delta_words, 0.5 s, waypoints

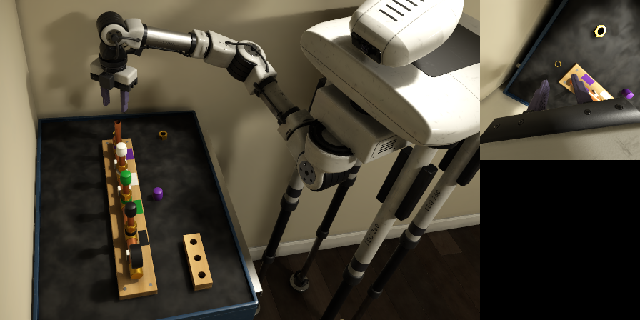R -218 804 1010, 1 100 0, 94 -1 -34, 44. Base. Camera 923, 11 69 72, 99 -15 0

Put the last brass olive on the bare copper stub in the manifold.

R left 3 down 86 away 7 ccw 12
